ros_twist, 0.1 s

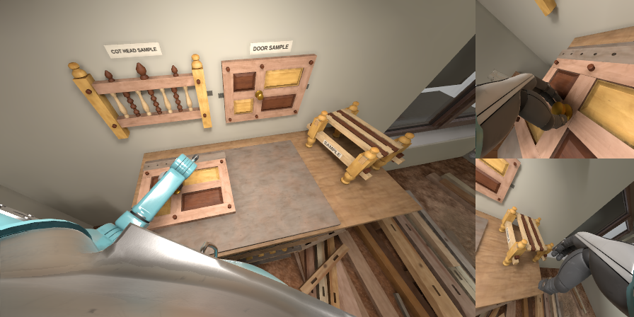R 470 -426 417, 21 -2 -98, 97 -10 21, 58, tips 15 11 125, 21 84 126, 5 84 126. L 339 410 75, 0 0 -100, 16 -99 0, 29, tips 15 -25 124, 24 -69 125, 6 -69 125. Base. Head 19 50. Camera 93 25 703, 61 21 -77, 33 -95 0

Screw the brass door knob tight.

right_twist: {linear: {x: 0.000, y: 0.000, z: 0.000}, angular: {x: 0.00, y: 0.00, z: 0.00}}
right_gripper: {position: 0.058}
right_thumb: {thumb_x: 0.000, thumb_y: 0.000, thumb_z: 0.000}
right_index: {index_x: 0.000, index_y: 0.000, index_z: 0.000}
right_middle: {middle_x: 0.000, middle_y: 0.000, middle_z: 0.000}
left_twist: {linear: {x: 0.007, y: -0.002, z: 0.001}, angular: {x: 0.01, y: 0.00, z: -0.40}}
left_gripper: {position: 0.022}
left_thumb: {thumb_x: 0.001, thumb_y: -0.012, thumb_z: 0.000}
left_index: {index_x: 0.000, index_y: 0.016, index_z: 0.000}
left_middle: {middle_x: 0.000, middle_y: 0.023, middle_z: 0.000}
cmd_vel: {linear: {x: 0.000, y: 0.000}, angular: {z: 0.00}}
head: {pan: 0.00, tilt: 0.00}
